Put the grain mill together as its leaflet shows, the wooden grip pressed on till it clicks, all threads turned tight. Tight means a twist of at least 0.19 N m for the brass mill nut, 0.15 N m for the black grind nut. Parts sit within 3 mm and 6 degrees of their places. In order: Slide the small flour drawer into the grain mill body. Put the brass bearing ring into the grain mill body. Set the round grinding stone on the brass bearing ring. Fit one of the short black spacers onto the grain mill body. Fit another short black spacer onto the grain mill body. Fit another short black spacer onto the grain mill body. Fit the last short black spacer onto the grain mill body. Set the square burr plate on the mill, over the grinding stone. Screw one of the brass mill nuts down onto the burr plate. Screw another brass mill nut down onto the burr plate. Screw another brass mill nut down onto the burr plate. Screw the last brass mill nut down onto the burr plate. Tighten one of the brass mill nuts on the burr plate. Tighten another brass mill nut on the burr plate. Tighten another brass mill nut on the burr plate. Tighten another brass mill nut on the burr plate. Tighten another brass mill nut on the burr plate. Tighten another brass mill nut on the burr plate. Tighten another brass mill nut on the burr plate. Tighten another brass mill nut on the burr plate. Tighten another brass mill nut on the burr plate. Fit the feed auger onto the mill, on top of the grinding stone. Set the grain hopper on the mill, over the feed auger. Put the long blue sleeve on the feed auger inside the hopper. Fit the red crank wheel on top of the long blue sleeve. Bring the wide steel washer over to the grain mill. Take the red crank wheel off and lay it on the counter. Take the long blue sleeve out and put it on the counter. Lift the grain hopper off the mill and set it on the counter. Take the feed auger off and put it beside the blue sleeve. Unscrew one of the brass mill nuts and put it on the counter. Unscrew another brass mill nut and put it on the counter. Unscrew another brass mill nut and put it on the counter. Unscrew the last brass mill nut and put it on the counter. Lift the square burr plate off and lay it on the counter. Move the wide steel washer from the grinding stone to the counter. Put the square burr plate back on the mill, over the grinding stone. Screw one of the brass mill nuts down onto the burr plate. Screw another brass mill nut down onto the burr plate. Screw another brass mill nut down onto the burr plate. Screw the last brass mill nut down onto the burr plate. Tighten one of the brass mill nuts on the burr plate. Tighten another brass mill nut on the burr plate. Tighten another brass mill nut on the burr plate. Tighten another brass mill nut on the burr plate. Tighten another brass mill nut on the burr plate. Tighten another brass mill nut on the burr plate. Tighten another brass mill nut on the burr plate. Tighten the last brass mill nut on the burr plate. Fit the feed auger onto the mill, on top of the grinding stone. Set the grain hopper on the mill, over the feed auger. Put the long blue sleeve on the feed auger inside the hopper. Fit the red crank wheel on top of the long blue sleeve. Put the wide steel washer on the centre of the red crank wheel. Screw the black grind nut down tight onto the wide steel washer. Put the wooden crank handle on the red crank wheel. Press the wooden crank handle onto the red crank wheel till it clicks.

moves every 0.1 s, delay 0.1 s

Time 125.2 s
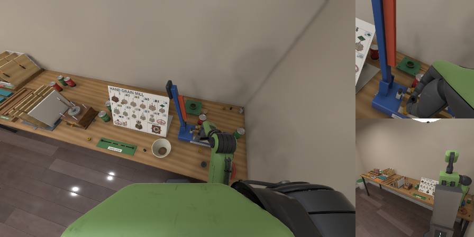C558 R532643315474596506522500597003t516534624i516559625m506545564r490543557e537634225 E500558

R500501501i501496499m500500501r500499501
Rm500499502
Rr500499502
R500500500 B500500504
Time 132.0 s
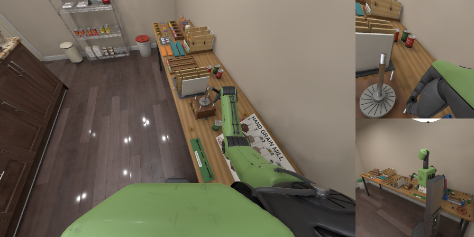C558 R569661388480597510556503583003t516534624i516559625m506545563r490543556e561617288 E500558

R500500500500500500500t501504499i500496499m500500501r500500501
R500500499m500499502r500499502
hold
R500504500m500499502r500499502
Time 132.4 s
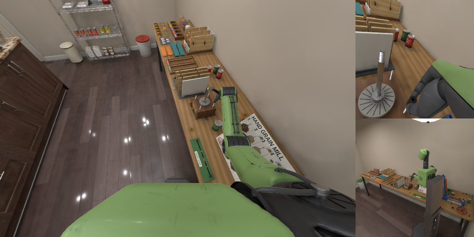C558 R569661388480597510556503583003t516534624i516560625m507544565r490542557e561617288 E500558

R500507500
R500509500
R500508501
R500509500
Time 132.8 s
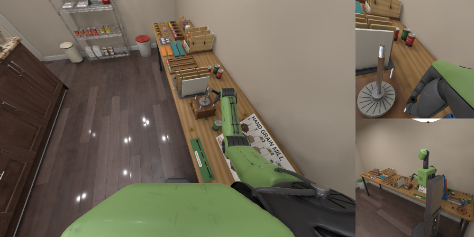C558 R569664388480597510556503583003t516534624i516560625m507544566r490542559e561617288 E500558

R500508500
Rt500505499
Rt500506498i501493498
Rt500507498i501491497m500501499r500501499
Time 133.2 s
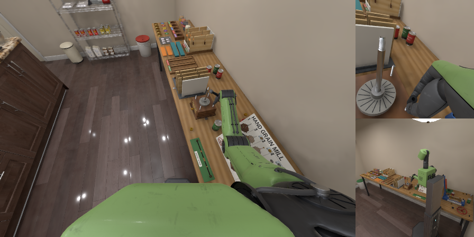C558 R569666388480597510556503583003t516534624i515560625m507544566r490542559e561617288 E500558

Rt500503499i501494498
R499501499m500501500
R499510499500499500500t500504499i501493498m500500501
R499520499t500506499i501492498
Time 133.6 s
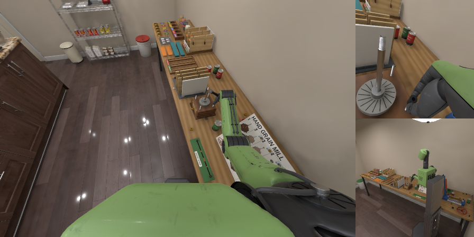C558 R569667388480597511556503583003t516534624i516560625m507545565r490543558e561617288 E500558

R499523499500499500500t500507498i501491497m500500499r500500499
R499520500500499500500i502489497m500500498
R499512500t501508497i502488496r500500498
Ri502487496m500500498
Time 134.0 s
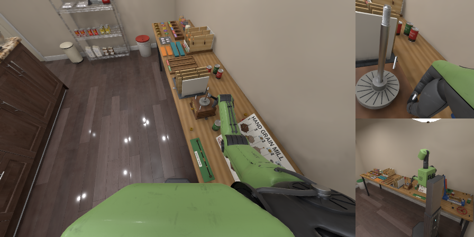C558 R569676388480597510555503584002t515535624i516560625m507544564r490543557e560616289 E500558

R500501499
Ri502488496r500501500
Rt501506498i502491497
R499499499t500502499i500497499r500499500
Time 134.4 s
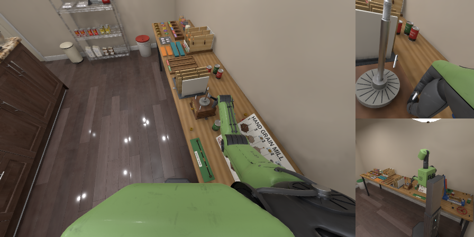C558 R569676388480597510555503584002t515535624i516560625m507545563r490543556e560616289 E500558

R499498499t500499500i500501500r500499500
R499497499t500498500i499502500
R500494499t500496500i500503500
R500482500t500495500i500503499
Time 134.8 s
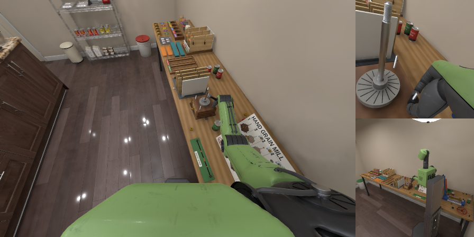C558 R569675388480597510555503584005t515534624i515563626m507545563r490542556e560617289 E500558

R500469500500501500500t500495501i500504500m500498503r500499504
R499456501500502500500t500496501m500499507r500499505
R497448501m500499509r500500506
R490445502502499500500t500498500m499501507r500499506
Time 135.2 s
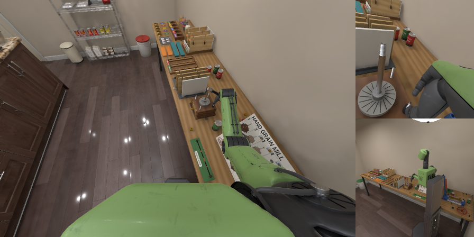C558 R569661388480597511556503583012t515528624i515568626m507543568r490541560e561617288 E500558

R483447501503497500500m499501504
R476450500504495500500i500499500m500500502r500499503
R472451499505494500500m500500502
R471452496506493500500
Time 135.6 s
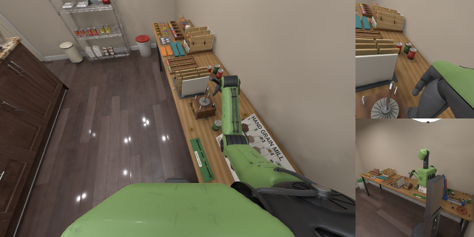C558 R562639388480597515552498585014t515526624i515568626m506543573r490540565e559617290 E500558

R471452493507493500500
R472452489507493500500
R472453486506493500500
R474453482506493500500
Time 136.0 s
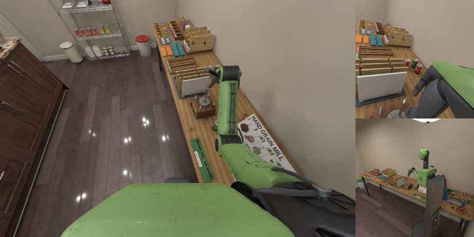C558 R550619385478595522543489589014t515526624i515567626m506543574r490540566e554617290 E500558

R475454479507493500500
R477455476508493499500
R478456472507493499500
R479458468507493500500
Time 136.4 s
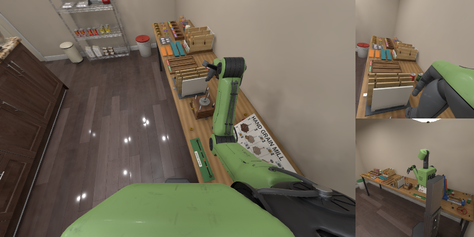C558 R541599376476592530534479592014t515526624i515567626m506543574r490540566e548616291 E500558

R481460465508493500500
R483463462508493499500
R484465460508494499500
R486471461508494500500
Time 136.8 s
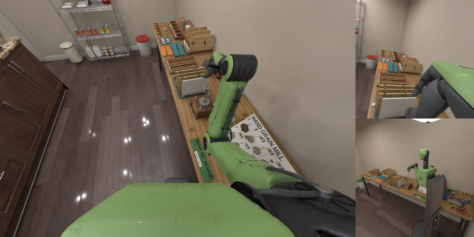C558 R533582361474589538525468591014t515526624i515567626m506543574r490540566e542616292 E500558

R489477465507495500500
R494487478
R498495492501499500500
hold
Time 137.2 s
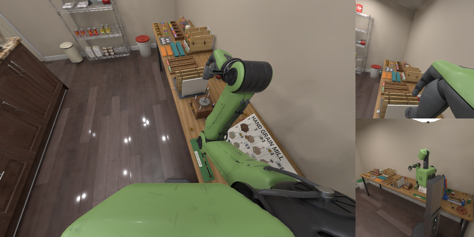C558 R530574349472585544520460589014t515526624i515567626m506543574r490540566e537615293 E500558

hold
hold
R499500500 B500500501
B492500510
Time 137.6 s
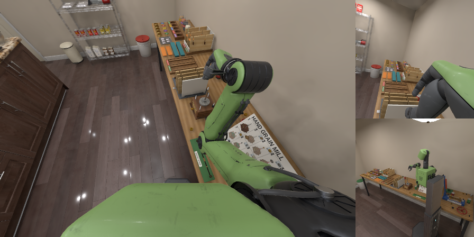C558 R530574349472585544520460589014t515526624i515567626m506543574r490540566e536615293 E500558

B478500526
R499499498 B462499544
B451497558
B444497566
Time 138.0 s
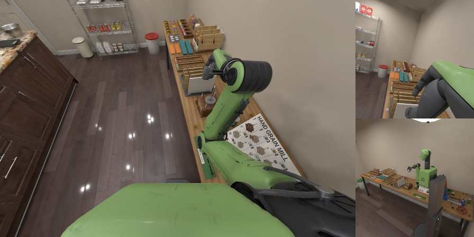C558 R530575349472585544520461590014t515526624i515567626m506543574r490540566e537614293 E500558

R499498497 B442497565
R501501501500500500500 B446497560
B456498551
B470499535
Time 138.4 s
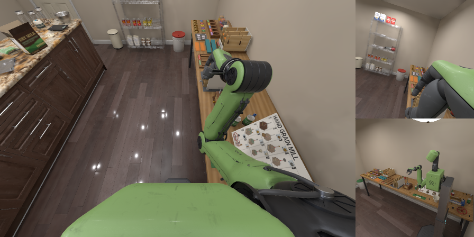C558 R530574349472585544520460589014t515526624i515567626m506543574r490540566e536615294 E500558

R501501503 B486499516
B497500501
B501500489
B501500479
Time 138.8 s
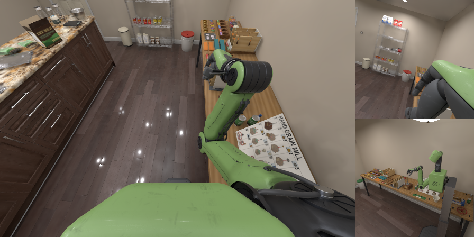C558 R530574349472585544520460589014t515526624i515567626m506543574r490540566e536615293 E500558

B500500470
R501498496 B500500462
B500500455
B500500447
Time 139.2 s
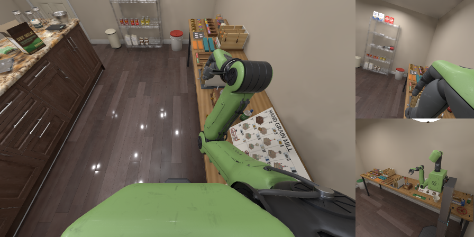C558 R530574349472585544520460589014t515526624i515567626m506543574r490540566e535615294 E500558

R501501502 B500500440
R501500500500500500500 B500500434
B500500429
B500499425
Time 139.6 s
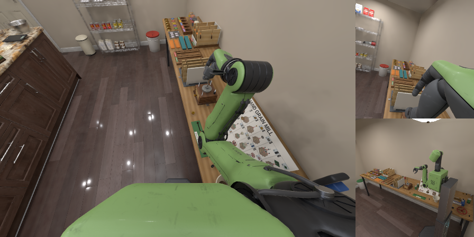C558 R530574349472585544520460589014t515526624i515567626m506543574r490540566e537615293 E500558

B500499420
B500499417
B500499416
R501500500 B500499415
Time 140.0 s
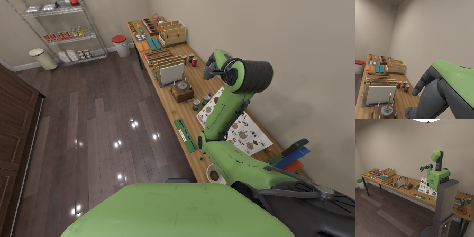C558 R530574349472585544520460589014t515526624i515567626m506543574r490540566e534615294 E500558

B500499415
B499499416
R500500500500500500500 B499499418
B500499421
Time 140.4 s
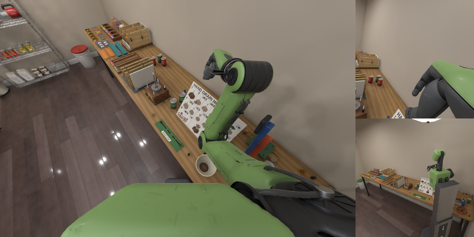C558 R530574349472585544520460589014t515526624i515567626m506543574r490540566e534615294 E500558

B500499425
B500499431
B500499436
R499500499 B500499442
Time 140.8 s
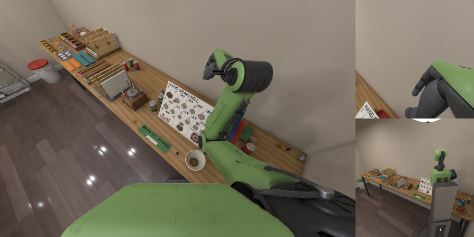C558 R530574349472585544520460589014t515526624i515567626m506543574r490540566e535615293 E500558

B499499449
B499499457
B499499465
B500499473
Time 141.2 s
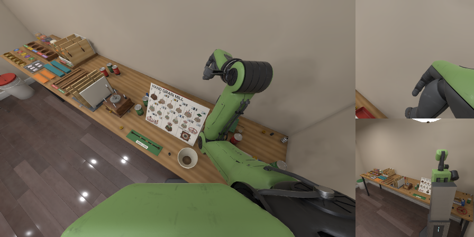C558 R530574349472585544520460589014t515526624i515567626m506543574r490540566e536615293 E500558

R499500501 B500499482
B500499491
hold
R499500500500500500500
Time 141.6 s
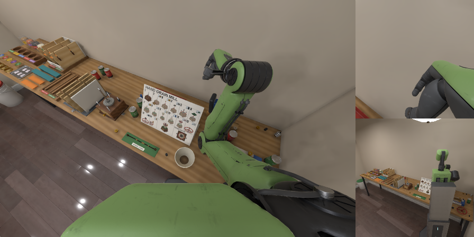C558 R530574349472585544520460590014t515526624i515567626m506543574r490540566e536615293 E500558

hold
hold
hold
R509509511496504501500t500499500i500501500 B500500500
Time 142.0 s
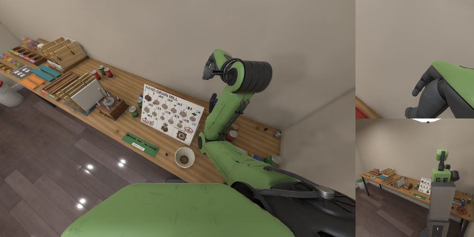C558 R530574349472585544520460590014t515526624i515567626m506543574r490540566e536615293 E500558

R518519523492509502500
R526526530489512503500
R531528531489513504500
R535529530490515504500
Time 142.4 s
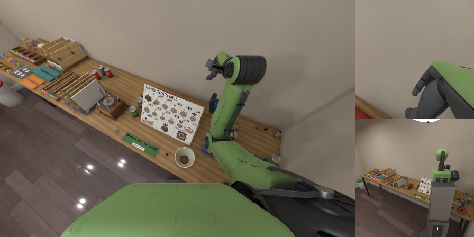C558 R538583358474589537532472590015t515526624i515568626m506543574r490540566e544615293 E500558

R538530527490516503500
R540530523491516503500
R543529521492516503500
R545529518492516502500
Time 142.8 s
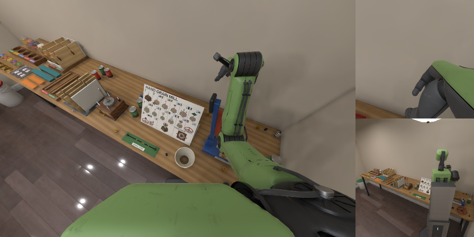C558 R556597370477593528556489582015t515525624i515568626m506543574r490540566e560614292 E500558

R547528515493516502500
R548527511494517502500
R549526508494517502500
R549525505495517501500
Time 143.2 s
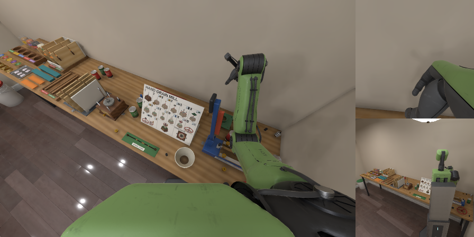C558 R573608375480595524572497569015t515525624i515568626m506543574r490540566e568613291 E500558

R550524502496516501500
R551523499496517501500
R552521497496517501500
R552519494497516500500
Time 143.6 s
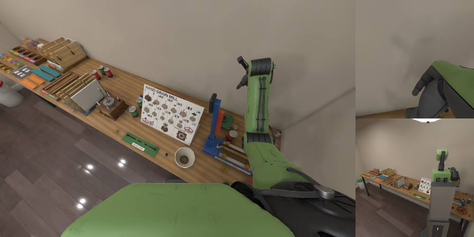C558 R594618376484596522587503549015t515525624i515568626m506543574r490540566e578610290 E500558

R552519491497516500500
R552518488498517500500
R552515486498517499500
R552514484499516499500
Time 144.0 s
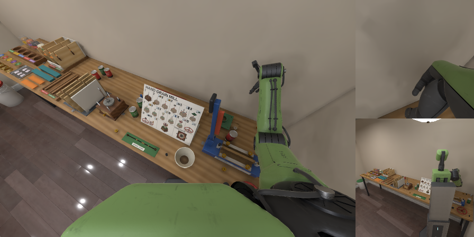C558 R616626373489597522596505527015t515525624i515568626m506543574r490540566e587606287 E500558

R551513482499516499500
R550512479499516499500
R549509477499516498500
R549508474499516498500
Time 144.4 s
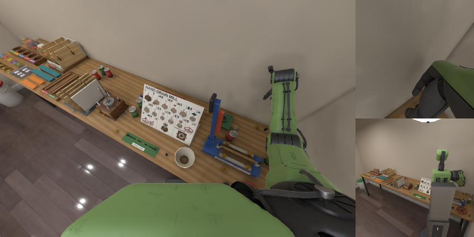C558 R637631366495598522600504504015t515525624i515568626m506543574r490540566e595602284 E500558

R548507473500516498500
R547507471500516498500
R544510471500515498500
R535521476500510498500
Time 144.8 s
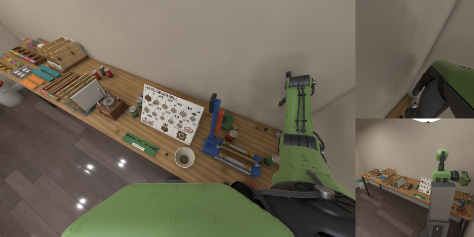C558 R660635354503598521598502478015t515525624i515568626m506543574r490540566e603596281 E500558

R523531482500504498500
R511534490500499499500
R503529496500497499500
R499518499500497499500
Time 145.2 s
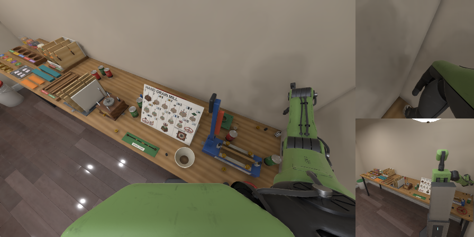C558 R667648349505598522597500477015t515525624i515568626m506543574r490540566e604598279 E500558

hold
hold
R500499500500500500500
hold
R500500500
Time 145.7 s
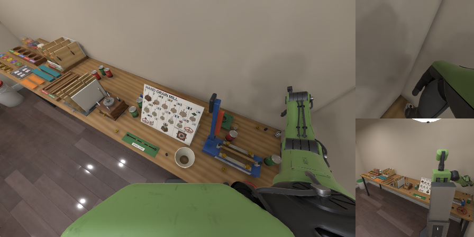C558 R667650349505597522598500478015t515525624i515568626m506543574r490540566e603599278 E500558

R499503500e500504500
R499510500e500510500
R499517500e500517500
R500523500e500521500
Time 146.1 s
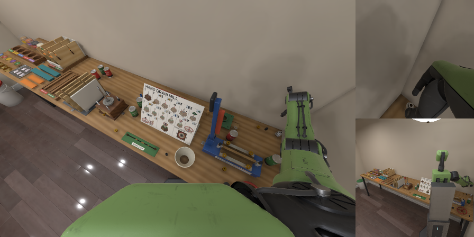C558 R667650349505597522598500478015t515525624i515568626m506543574r490540566e603599278 E500558

R500527501e499523501
R500526501e499523501
R500524501e500523500
R500523500e500523500
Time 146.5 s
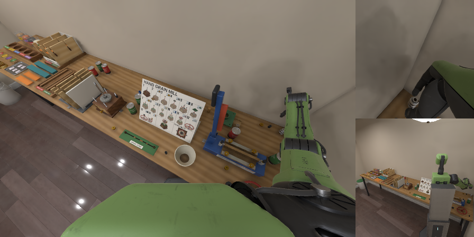C558 R667651349505597522598500478015t515525624i515568626m506543574r490540566e603599278 E500558

R500522500e500523500
R500523500e500523500
R500523500e500523500
R499523500e500523500
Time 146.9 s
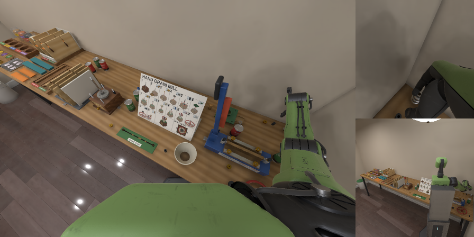C558 R667651349505597522598500478015t515525624i515568626m506543574r490540566e603597278 E500558

R499523500e500523500
R500522500e500522500
R500519501e501521500
R500512501e501517500
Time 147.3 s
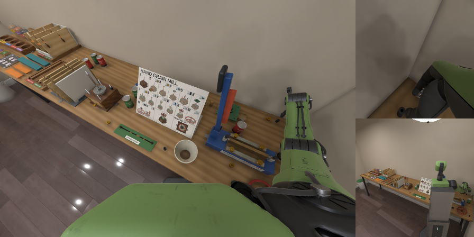C558 R667651349505597522598500478015t515525624i515568626m506543574r490540566e603599278 E500558

hold
hold
R499500499
hold
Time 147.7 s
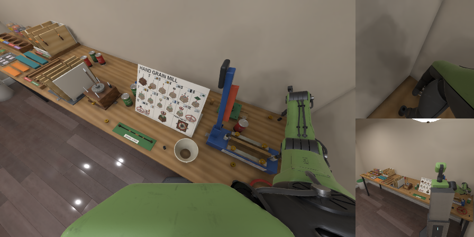C558 R667649349505597522598500478015t515525624i515568626m506543574r490540566e603598278 E500558

hold
R500514504500495500500
R501527507500490500500
R500530506500489500500
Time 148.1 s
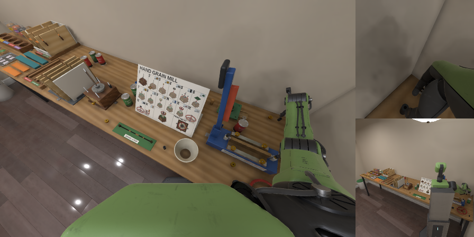C558 R667655350503597522599500485015t515525624i515568626m506543574r490540566e602599279 E500558

R500524503500492500500
R500514501500496500500
hold
R500500500
